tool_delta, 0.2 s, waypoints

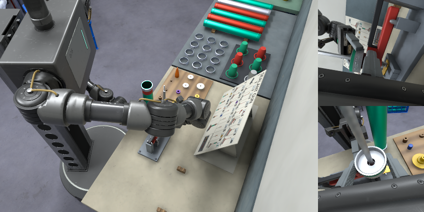R 4 996 656, -69 57 44, 54 0 84, 66. L -47 1030 642, 89 0 -46, 0 100 0, 0. Base. Camera 1109, -2 82 58, 100 2 0

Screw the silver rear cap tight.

R499496502465500525494 L501500501500500500500 B500500500
